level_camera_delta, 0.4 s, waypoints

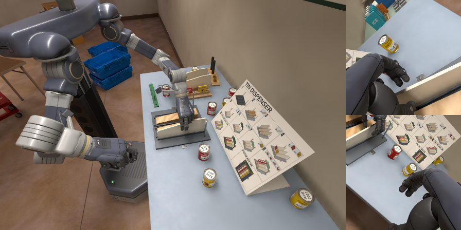R -197 474 286, -1 100 0, 94 1 35, 59, tips 15 10 124, 24 83 125, 7 83 125, -10 40 66, -21 39 59. L 17 622 572, 4 100 -7, -20 8 98, 35, tips 15 -22 124, 24 -72 125, 6 -72 125, -10 -40 66, -21 -39 59. Base. Camera 720, -4 69 72, 100 5 0

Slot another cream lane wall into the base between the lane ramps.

R500500500500500500501t500500500i500501500m500501500r500500500l501499499 L501445507500500500499t500500500i501501501m500501500r500500500l500500500 B500500500
